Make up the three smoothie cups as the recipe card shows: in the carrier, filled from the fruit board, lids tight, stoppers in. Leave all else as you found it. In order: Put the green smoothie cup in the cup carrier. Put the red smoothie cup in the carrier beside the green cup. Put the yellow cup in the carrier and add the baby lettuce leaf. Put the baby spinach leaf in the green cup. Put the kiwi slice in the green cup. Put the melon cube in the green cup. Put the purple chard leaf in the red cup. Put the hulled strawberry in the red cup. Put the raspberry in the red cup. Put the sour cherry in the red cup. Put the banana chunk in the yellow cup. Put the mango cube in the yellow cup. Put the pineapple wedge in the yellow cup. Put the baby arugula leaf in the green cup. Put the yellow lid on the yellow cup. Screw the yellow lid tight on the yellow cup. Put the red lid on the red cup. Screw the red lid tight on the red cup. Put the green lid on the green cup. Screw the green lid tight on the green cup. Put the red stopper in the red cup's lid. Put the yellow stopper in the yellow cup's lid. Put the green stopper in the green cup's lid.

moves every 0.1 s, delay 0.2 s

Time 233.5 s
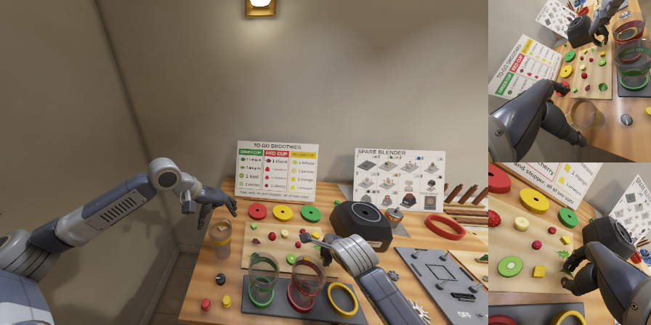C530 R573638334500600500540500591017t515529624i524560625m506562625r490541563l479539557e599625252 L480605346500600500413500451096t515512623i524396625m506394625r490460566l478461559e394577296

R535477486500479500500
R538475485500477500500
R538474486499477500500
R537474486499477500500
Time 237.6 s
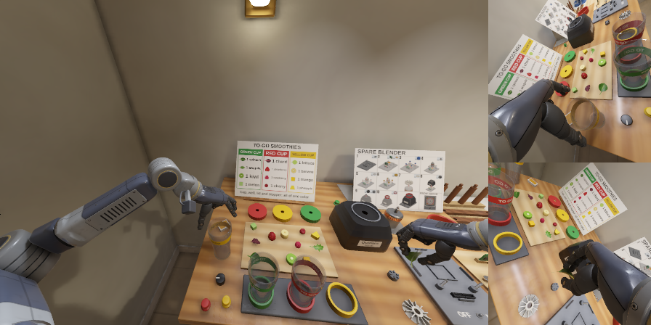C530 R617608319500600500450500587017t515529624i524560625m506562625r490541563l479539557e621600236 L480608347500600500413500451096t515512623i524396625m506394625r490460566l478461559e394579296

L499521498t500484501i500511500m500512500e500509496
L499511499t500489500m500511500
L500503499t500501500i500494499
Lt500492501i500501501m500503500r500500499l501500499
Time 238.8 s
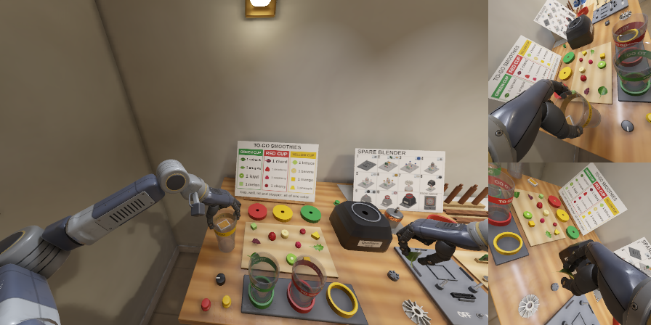C530 R617608319500600500450500587017t515529624i524560625m506562625r490541563l479539557e622600237 L489604346500600500413500451071t515494625i523408626m506408625r490460561l479460555e400573304

L550499498r500499497l500500498
L550500497e542489524
L550499497l500499498e544490521
L550499497e546491518
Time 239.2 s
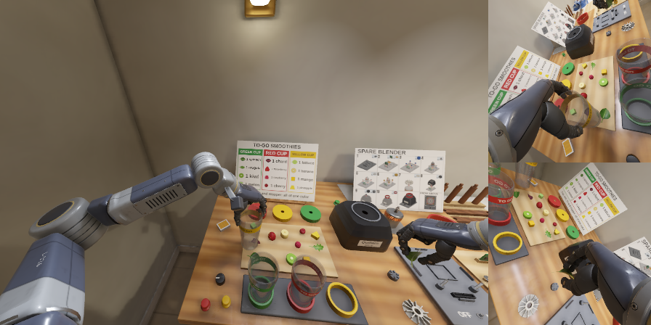C530 R617608319500600500450500587017t515529624i524560625m506562625r490541563l479539557e621600236 L512603346500600499413499451071t515494625i523408626m506408625r491460558l479459553e417569315

L550500496r499499499
L550499495
L549499491
L548499487r500498499e547494504
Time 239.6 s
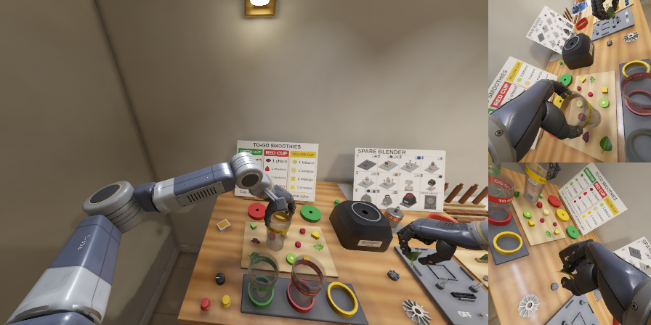C530 R617607319500600500450500587017t515529624i524560625m506562625r490541563l479539557e621600236 L538602344500600499413499451071t515494625i523408626m506408625r490459556l478458551e438566322

L546498482e545492501
L542498474e540492498
L537499467
L529499460
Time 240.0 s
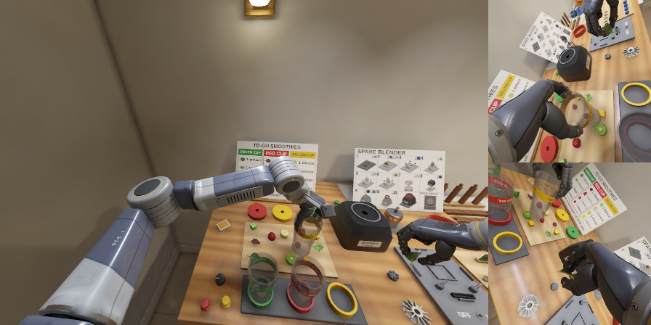C530 R616608319500600500450500587017t515529624i524560625m506562625r490541563l479539557e621601236 L558603337500600499413499451071t515494625i523408626m506408625r490457555l478458551e457564323

L521499454
L516499451e524493494
L513500453e521493494
R499499499 L508505466e517500495
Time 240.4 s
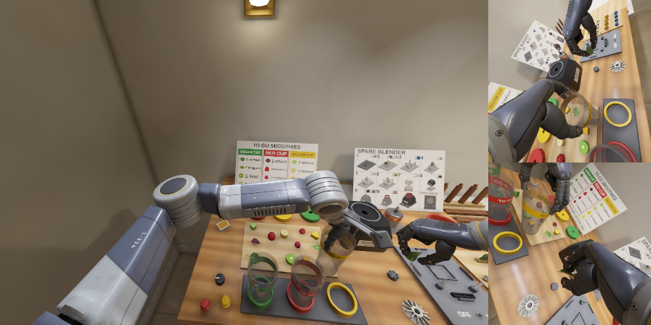C530 R616608319500600500450500587017t515529624i524560625m506562625r490541563l479539557e621600236 L569603320500600500413500450071t515494625i523408626m506408625r490457555l478458551e469561320

L504511480e510504497
L501508491
hold
hold
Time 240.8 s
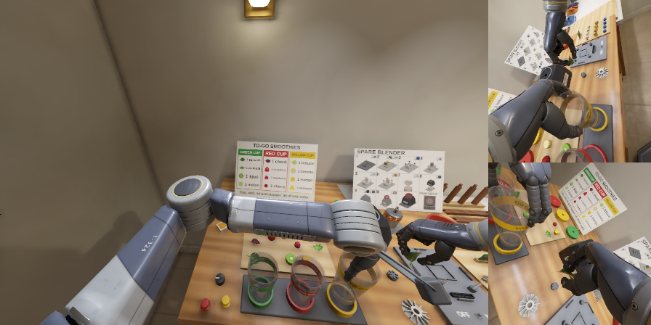C530 R616608319500600500450500587017t515529624i524560625m506562625r490541563l479539557e621601237 L573606308500600500413500450071t515494625i523408626m506408625r490457555l478458551e474562319

L498499499
hold
L499499499
L499505499
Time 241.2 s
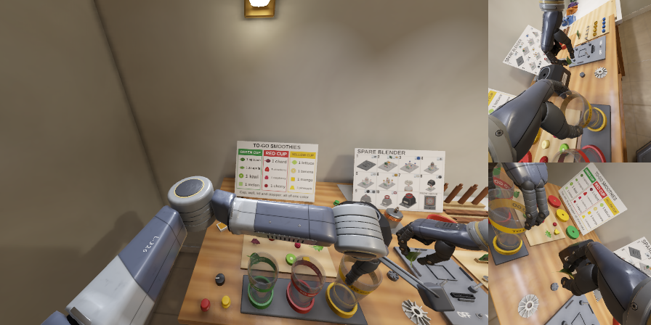C530 R616608319500600500450500587017t515529624i524560625m506562625r490541563l479539557e621600236 L573606308500600500413500450071t515494625i523408626m506408625r490457555l478458551e474562319

L498517498
L498521498
L498516499
L498509499
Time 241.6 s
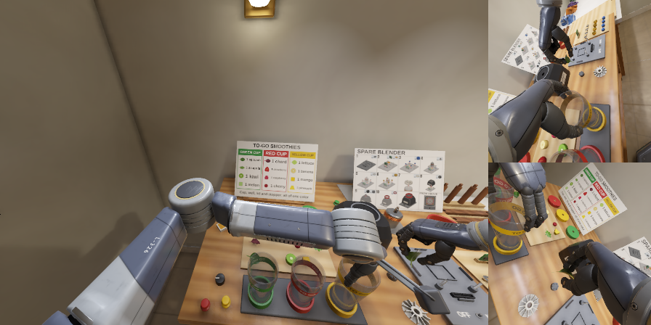C530 R616608319500600500450500587017t515529624i524560625m506562625r490541563l479539557e621600236 L572612307500600500413500451071t515494625i523408626m506408625r490457555l478458551e474565319

hold
L499500499
hold
hold
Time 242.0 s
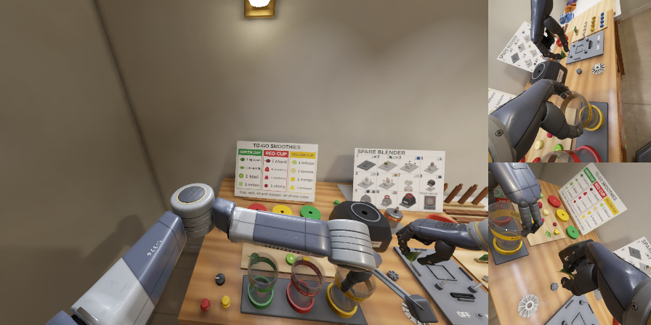C530 R616608319500600500450500587017t515529624i524560625m506562625r490541563l479539557e621600237 L572615307500600500413500451071t515494625i523408626m506408625r490457555l478458551e474567320

Lt500486500i500506501m500507500
L499499499t501500500i500500501m500501500
Lt500501500i500498500m500498500
L499497499t500502500i500497500m500497500
L499486499t500503500i500497500m500496500
L498474498501501500500t500510500i500492500m500493500r500501502l500501501e502483499
L494472492504504501500t500516498i500491498m500489500r500502506l501503503
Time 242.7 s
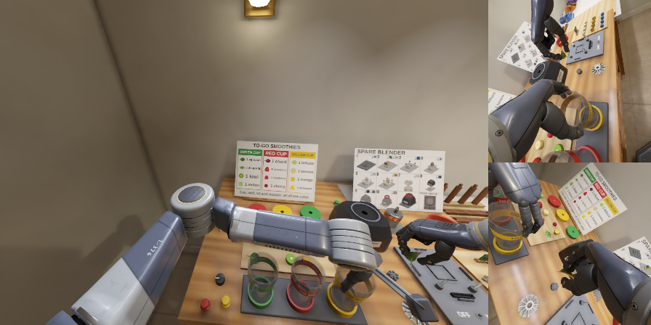C530 R616608319500600500450500587017t515529624i524560625m506562625r490541563l479539557e621600236 L572611307500600500413500451080t515498625i524403626m506404625r490457556l478458551e474566319

L489476484507509502500t500512498i500493498r500501504l500502505
L484485475510515502500i500496499r500503504
L480494469513520503500r500501505l500500502
L479500468515521504500m501500500l501500502e496488500
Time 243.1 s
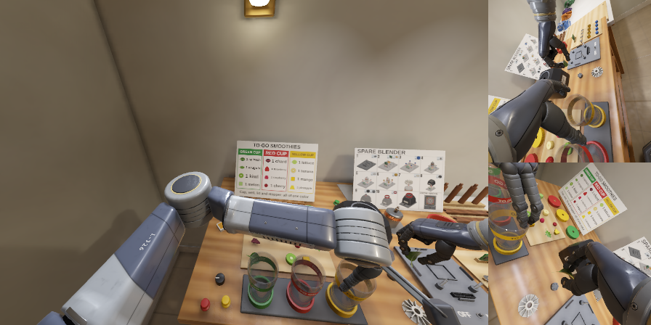C530 R616608319500600500450500587017t515529624i524560625m506562625r490541563l479539557e621600237 L567602300499599513406503467096t515512623i524394624m506394625r490460561l478461556e472558320

L480502469515521504500e498487499
L485506473515522503500r500500502l500500502e499491499
L489511478516521503500t499493502i500504501m500504500l500500503
L494516483520513502500i500505501m500505500
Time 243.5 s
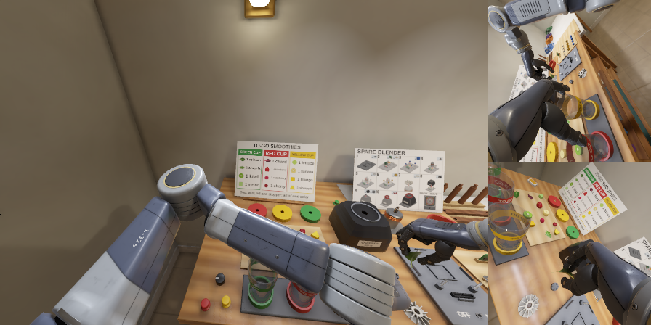C530 R616608319500600500450500587017t515529624i524560625m506562625r490541563l479539557e621600237 L560604289502593536400502500096t515512623i524394624m507394625r490460565l479461558e471553319

L499520486524504500500i500507501m500505500
L504524490526501498500i500503500m499500500
L507528493526500498500t500492501i500503501m500503500r500500499l500500499e546506476
L510531497526500498500t500499500i500501500r499500500l501500500e546512473
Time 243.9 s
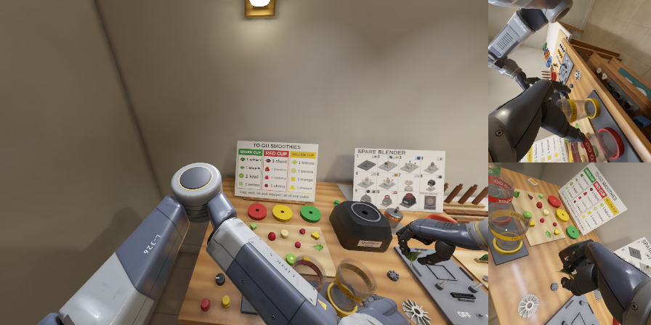C530 R617608319500600500450500587017t515529624i524560625m506562625r490541563l479539557e621600237 L561612285505577563400500508091t515506625i524401626m506399625r490460566l479461560e484552314

L513533500527500497500t501492502i500505501m500505501r500500499l500500499e544521471
L513535502527500497500t500503499i500500499m500501500r500500501l500500501e542527466
L512534502526500498500t500503499e537530465
L512530501524500498500e529530466
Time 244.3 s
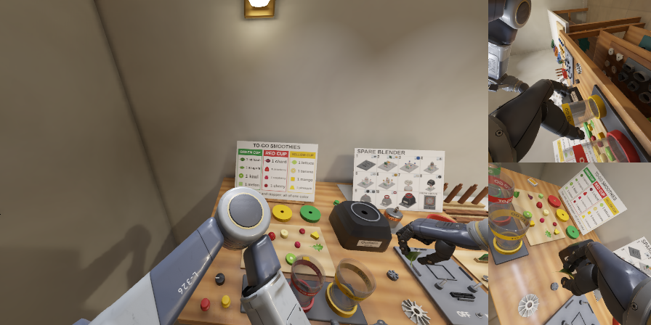C530 R616608319500600500450500587017t515529624i524560625m506562625r490541563l479539557e621600237 L567627286507541591400500508083t515501626i524404626m506402626r490460566l479461560e503560301

L510526501520501498500e519532473
L505515501512501499500e508523486
L500504500
hold
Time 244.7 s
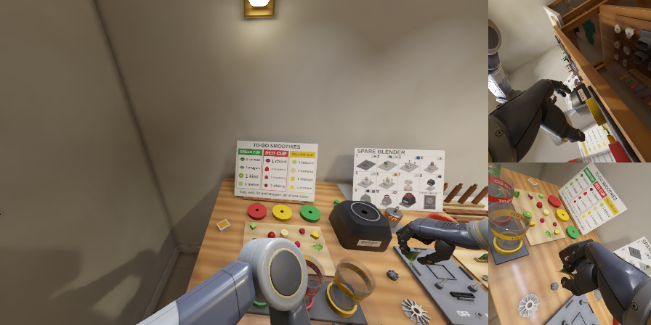C530 R616608319500600500450500587017t515529624i524560625m506562625r490541563l479539557e621600237 L571635287508517598400500508088t515505624i524402625m506401625r490460566l478461560e512573290

hold
hold
L499500499
hold
L498500500
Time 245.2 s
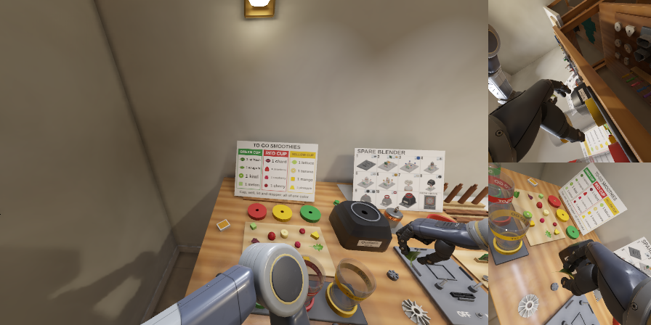C530 R616608319500600500450500587017t515529624i524560625m506562625r490541563l479539557e621600237 L571635287508517598400500508088t515505624i524402625m506401625r490460566l478461560e512573290

hold
hold
hold
Le496509504
L499500499e487524512
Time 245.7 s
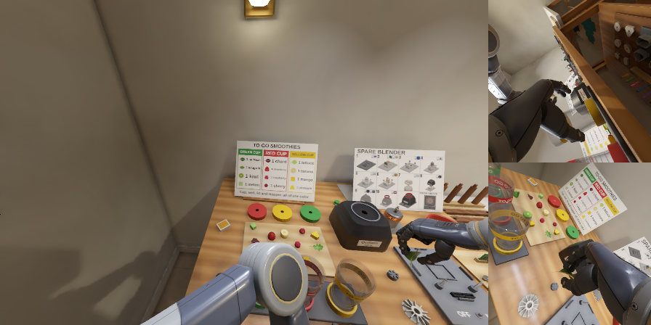C530 R616608319500600500450500587017t515529624i524560625m506562625r490541563l479539557e621600237 L571635287508518598400500509088t515505624i524402625m506401625r490460566l478461560e512573290

L499500499e481533515
Le479535513
Le477538510
Le475540506
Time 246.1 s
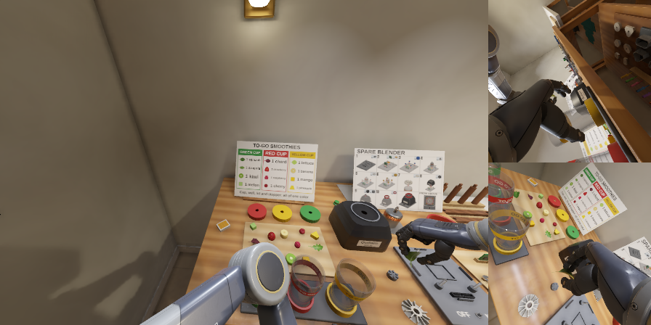C530 R616608319500600500450500587017t515529624i524560625m506562625r490541563l479539557e621600237 L570636287508518598400500508088t515505624i524402625m506401625r490460566l478461560e504586296

Le475539501
Le475537497
Le475537493
Le475537489
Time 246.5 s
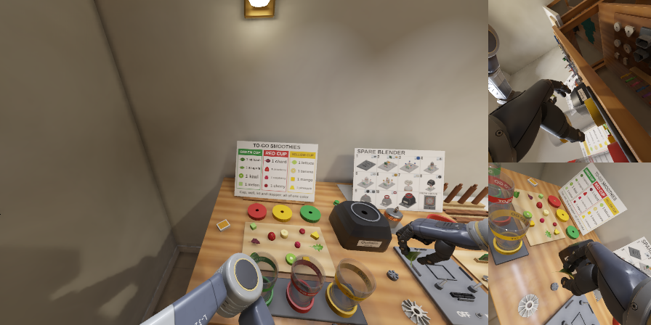C530 R616608319500600500450500587017t515529624i524560625m506562625r490541563l479539557e621600237 L571636287508518598400500508088t515505624i524402625m506401625r490460566l478461560e493603297

Le476535485
Le477533481
L499499499e477532477
Le478529473
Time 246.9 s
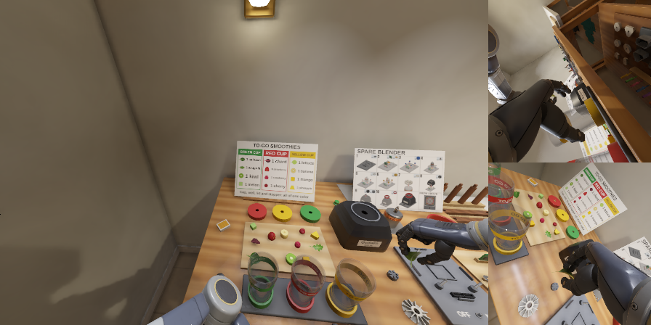C530 R616608319500600500450500587017t515529624i524560625m506562625r490541563l479539557e621600237 L571636287508518598400500508088t515505624i524402625m506401625r490460566l478461560e483619290

Le481525471
Le483522470
Le485519470
Le487516471
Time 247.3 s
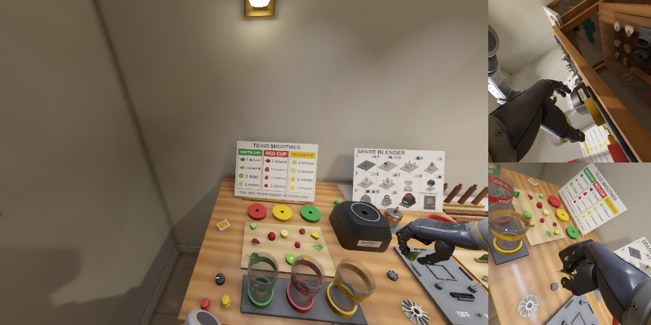C530 R616608319500600500450500587017t515529624i524560625m506562625r490541563l479539557e621600237 L571636287508518598400500508088t515505624i524402625m506401625r490460566l478461560e474630278

Le489513472
Le493508479
hold
hold
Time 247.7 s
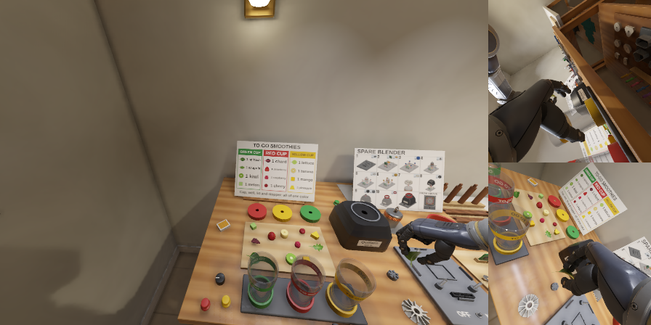C530 R616608319500600500450500587017t515529624i524560625m506562625r490541563l479539557e621600237 L571635287508518598400500508088t515505624i524402625m506401625r490460566l478461560e469636266

L499500500
hold
hold
Li500499500
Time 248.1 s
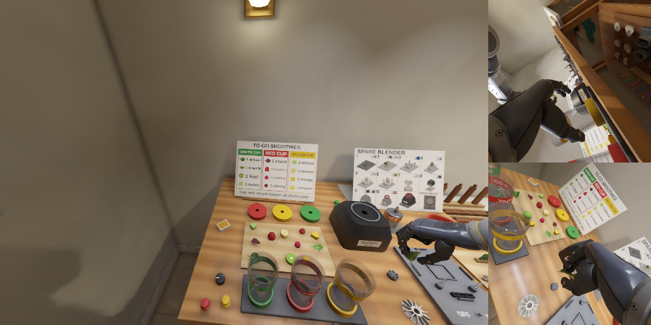C530 R616608319500600500450500587017t515529624i524560625m506562625r490541563l479539557e621600237 L571636287508517598400500508088t515505624i524402625m506401625r490460566l478461560e468636266

Lt500502500i499496500m500498500r500501508l501501503
Lt500505499i498495500m499495500r499493535l502502519
Lt500506499i497494499m498493500r495462553l498483543
Lt500505499m498494500r498438545l493447543
Lr499441521l490437523
Li500499500r501471504l495455501
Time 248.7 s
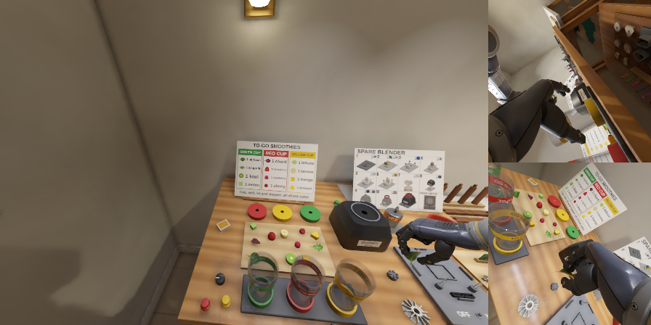C530 R616608319500600500450500587017t515529624i524560625m506562625r490541563l479539557e621600237 L571636287508518598400500508096t515510624i521396625m505396625r488442613l479457594e468636266

Lr500487498l499479493
R498499499 Ll501492496
R490496497
R479492494 Ll500497498
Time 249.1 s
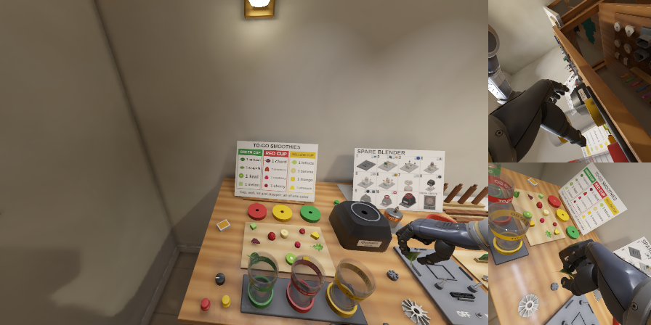C530 R616608319500600500450500587017t515529624i524560625m506562625r490541563l479539557e621600237 L571636287508518598400500508096t515512623i521394624m504394625r488396623l472399604e468636266

R467487490
R458484488e500499499
R454483487e502497501
R454483487e503495505
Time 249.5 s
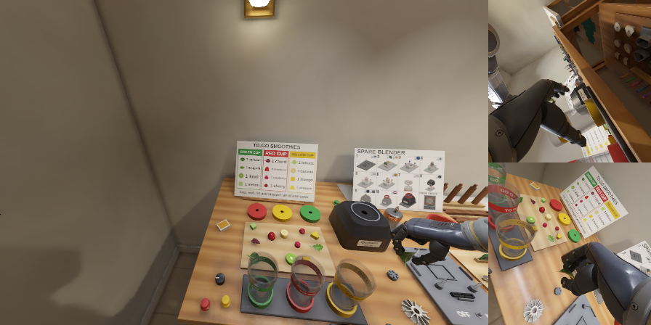C530 R606604316500600500450500587017t515529624i524560625m506562625r490541563l479539557e620601237 L571636287508518598400500508096t515512623i521394624m504394625r487393622l472398604e468636266

R453484487e503494508
R454487487e503493510
R458501488e499502506
R464518490e493515500
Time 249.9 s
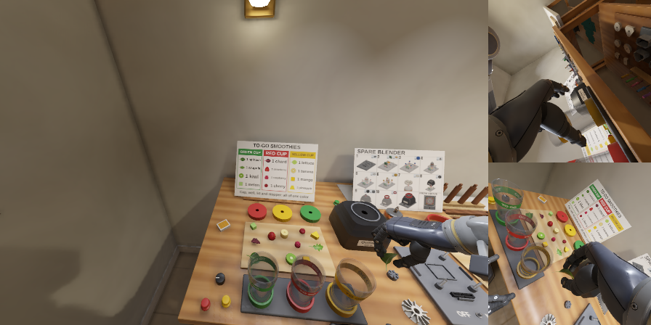C530 R583597310501600500450500587017t515529624i524560625m506562625r490541563l479539557e622598240 L571636288508518598400500508096t515512623i521394624m504394625r487393622l473398604e469636266

R477526494e489522493
R491526497
R498517498
R499506499
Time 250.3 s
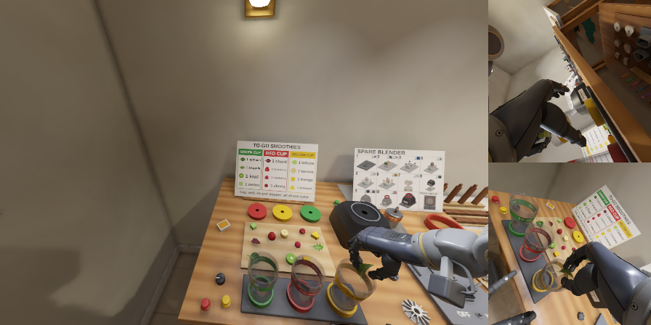C530 R573605308500600500451500587017t515529624i524560625m506562625r490541563l479539557e618606238 L571636287508518598400500508096t515512623i521394624m504394625r487393622l473398604e469636266

hold
hold
hold
hold
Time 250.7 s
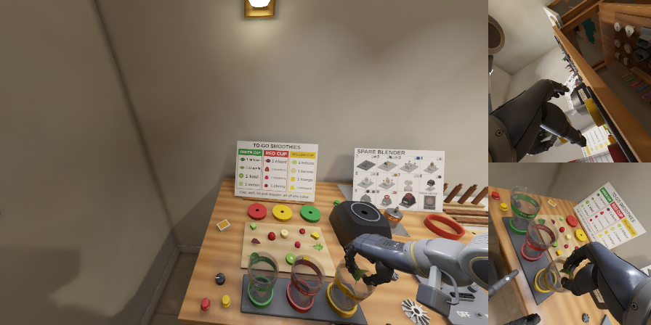C530 R573608308500600500450500587017t515529624i524560625m506562625r490541563l479539557e617607237 L571636288508518598400500508096t515512623i521394624m504394625r487393622l473398604e469636266

hold
R498498499
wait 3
R499499499
R499498499t500501500m500499500
Rt500499500i500501500m500501500
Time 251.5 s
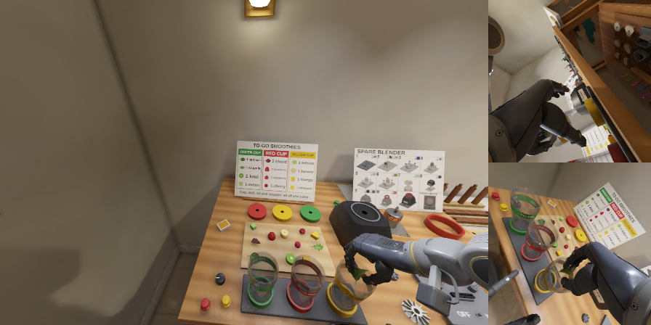C530 R573608308500600500451500587017t515529624i524560625m506562625r490541563l479539557e617607237 L571636287508518598400500508096t515512623i521394624m504394625r487393622l473398604e469636266

R499499499t500497500i500503500m500503500
Rt500496500i500505500m500505500
R498498499500499500500t500493500i500509500m500507500r500500501
R494491501500494500500i500509500m500507500r500500502l500500502
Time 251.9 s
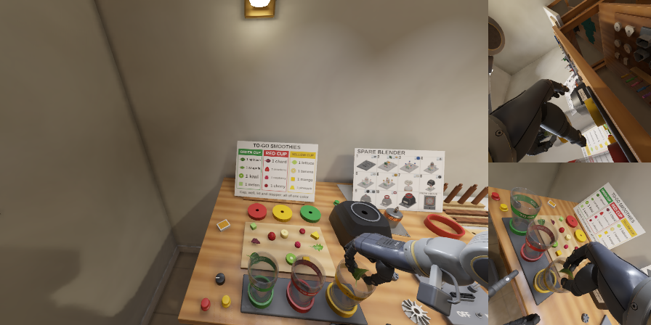C530 R573607308500600500451500587022t515527624i524563625m506565625r490541563l479539557e617607237 L571636287508518598400500508096t515512623i521394624m504394625r487393622l473398604e469636266

R487485505500488500500t500498500i500505500m500503500
R474489512500481500500t500493500i500509500m500509500r500500502
R462495518500475500500m500507500l500500501
R456497520500473500500r500500501l500500501
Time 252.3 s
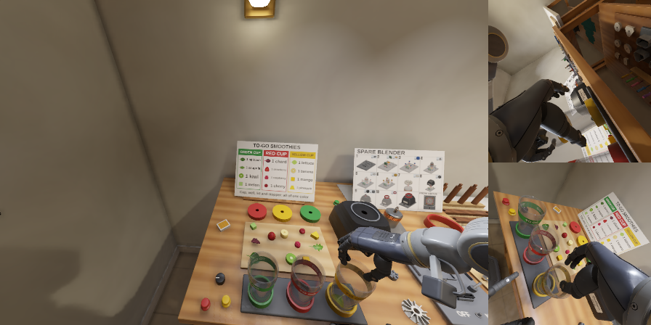C530 R565603312500600500432500573040t515519624i524574625m506574625r490540565l479539559e619602247 L571636288508517598400500508096t515512623i521394624m504394625r487393622l473398604e469636266

R456497520500472500500e493486548
R457497519500472501500e489486547
R457497519501473501500e483488547
R457499520501473500500e478488547
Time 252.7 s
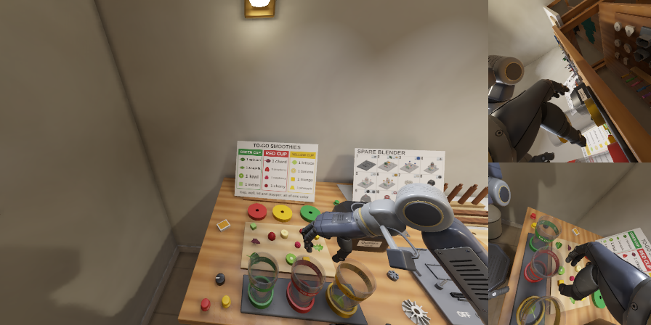C530 R548602320500600499410500543047t515516624i524578625m506578625r490541566l479539559e616596268 L571636287508518598400500508096t515512623i521394624m504394625r487393622l473398604e469636266

R458501519500472500500e473488545
R460504518500472500500e471490540
R464507517501473500500
R468511514501473501500
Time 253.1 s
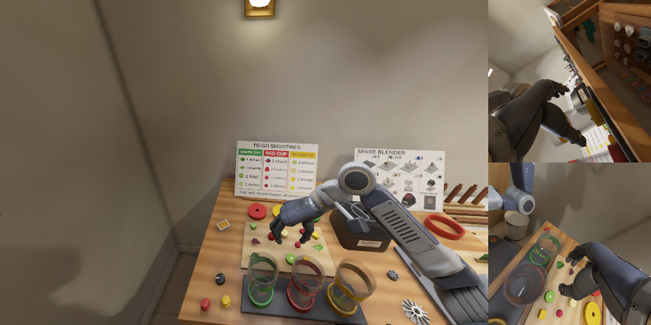C530 R530603329500600499400500501047t515516624i524578625m506578625r490541566l479539559e605590289 L571636287508518598400500508096t515512623i521394624m504394625r487393622l473398604e469636265

R472514512500472501500
R475519511500472500500
R478522510501473500500
R482526508501473500500e470496516
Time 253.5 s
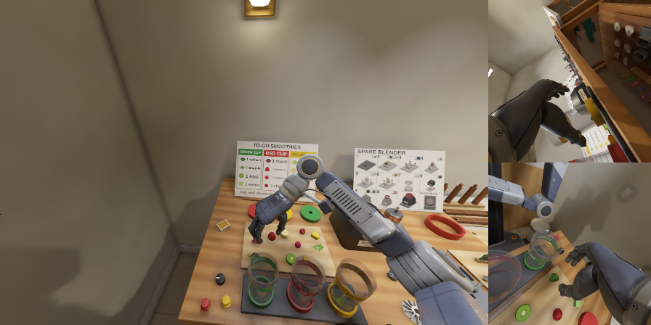C530 R517610335500600499409500459047t515516624i524578625m506578625r490541566l479539559e590588301 L571636287508518598400500508096t515512623i521394624m504394625r487393622l473398604e469636265

R486529505501472500500e470496514
R490533504501472500500e470500511
R493536503501473500500e471502509
R496534501500476500500e475502506
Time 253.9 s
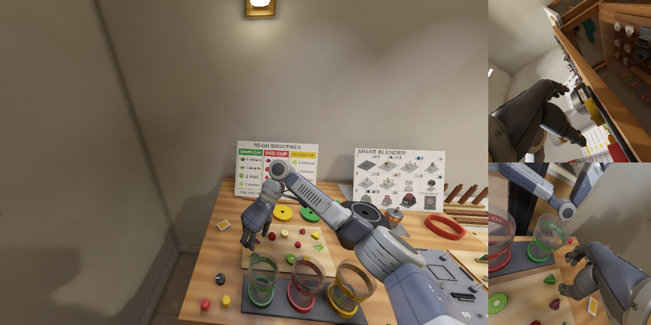C530 R511623338500600500434500425047t515516624i524578625m506578625r490541566l479539559e576588307 L571636287508518598400500508096t515512623i521394624m504394625r487393622l473398604e469636265

R498528500500481500500
R499516499501489500500
R499505499
hold
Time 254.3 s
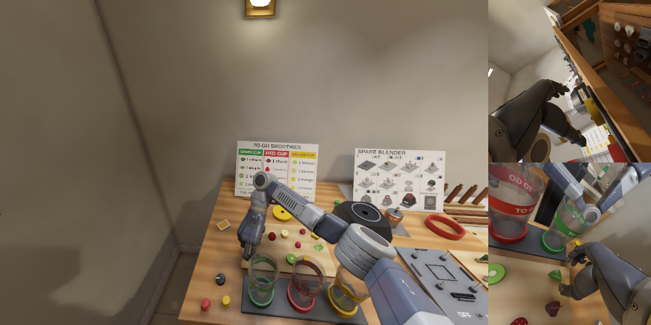C530 R510635338500600500457500410047t515516624i524578625m506578625r490541566l479539559e568589308 L571635287508518598400500508096t515512623i521394624m504394625r487393622l473398604e469636265

R500499499
R500501499
R501513499
R502524499
R501523499
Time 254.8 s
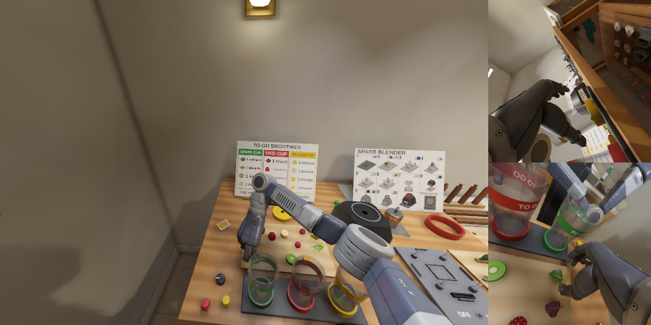C530 R510636338500600500457500410047t515516624i524578625m506578625r490541566l479539559e568590308 L571636287508518598400500508096t515512623i521394624m504394625r487393622l473398604e469636265

R500516499t500505500i500496500m500496500
R500508499t500513500i500489500m500488500
Ri500489500
Rt500511500i500489500m500488500
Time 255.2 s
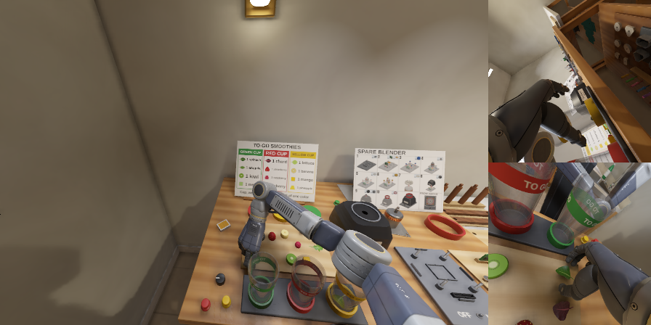C530 R511645338500600500457500410043t515518624i524576625m506576625r490541566l479539559e567593307 L571636287508518598400500508096t515512623i521394624m504394625r487393622l473398604e469636265

Rt500505500i500494500m500496500
Rt500501500i500499500r500500499l500500499
Rt500501500i500497500m500497500r500500501l501500500
Rt500504500i500495500m500495500
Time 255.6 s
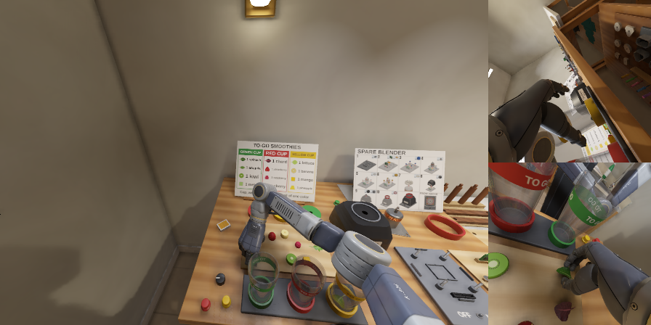C530 R511646338500600500457500410018t515530624i524563625m506564625r490541566l479539559e567593307 L571636287508518598400500508096t515512623i521394624m504394625r487393622l473398604e469636265

Ri500495500r500500501l500500501
Rt500503499i500499499m500499499r500500499
Rr500500498l500500499
Rt500504499i500499500m500498499r500500497l500500498
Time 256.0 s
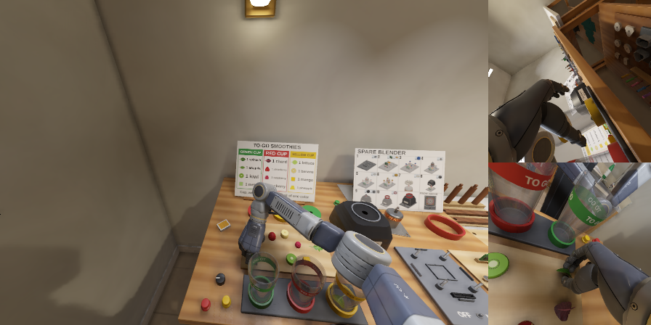C530 R511645338500600500457500410013t515532625i524560625m506560626r490540566l479539560e567593307 L571636287508518598400500508096t515512623i521394624m504394625r487393622l473398604e469636265

hold
Rr500500498l500501498
R499498499
Ri499498499
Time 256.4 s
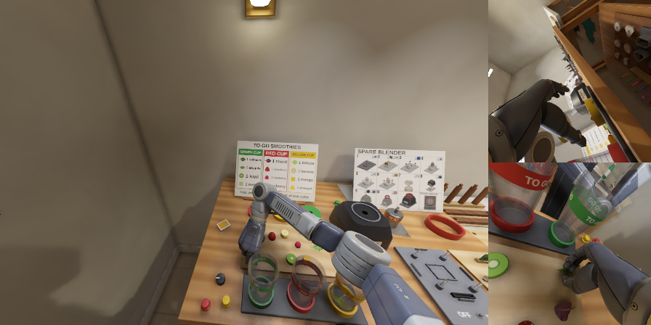C530 R511645338500600500457500410012t515533624i524560626m506561625r490540563l478539558e567593307 L571636287508518598400500508096t515512623i521394624m504394625r487393622l473398604e469636265

R499498499
R500497499
R500497499
R500497499
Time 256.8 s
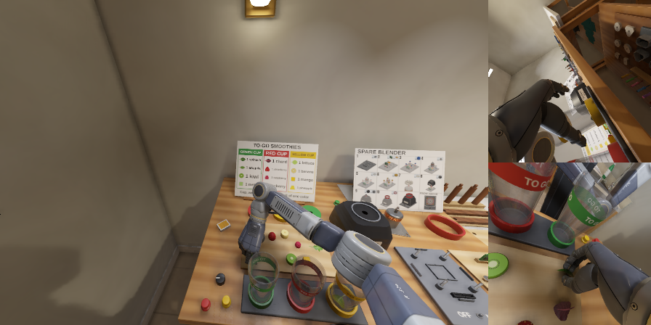C530 R511645338500600500457500410012t515533624i523560625m506560625r490540563l478540557e567593307 L571636287508518598400500508096t515512623i521394624m504394625r487393622l473398604e469636265

R499496499
R499494499
R499493499
R500488499
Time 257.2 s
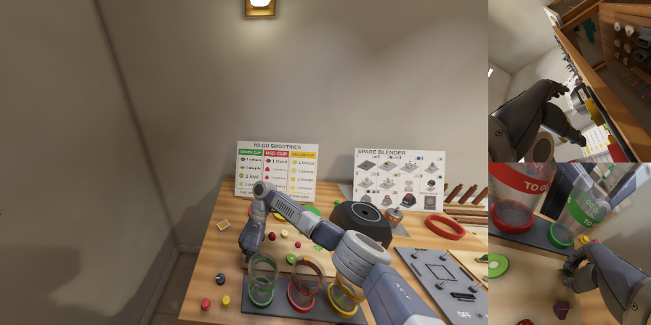C530 R511643339500600500457500410012t515533624i523560625m506560625r490540563l478540557e568592307 L571636287508518598400500508096t515512623i521394624m504394625r487393622l473398604e469636265

R500482499500501500500e503490503
R499470498500506500500
R499459498500511500500
R500452497500513500500e516481502
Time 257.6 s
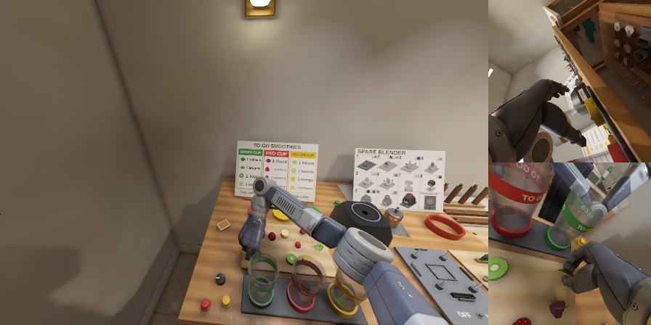C530 R511637339500600500456500410012t515533624i523560625m506560625r490540563l478540557e570589308 L571636287508518598400500508096t515512623i521394624m504394625r487393622l473398604e469636265

R500449495500515500500e519473503
R501448491500518500500e521479499
R501451487499519500500e520486496
R501458483499521500500e523491493
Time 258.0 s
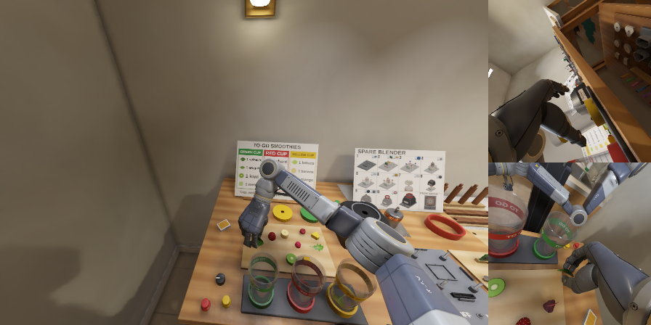C530 R511612337500600500434500425012t515533624i523560625m506560625r490540563l478540557e578580308 L571636287508518598400500508096t515512623i521394624m504394625r487393622l473398604e469636265

R502468478500522500500
R503480472500521500500
R504491468500520500500
R504504463499520500500e531513478
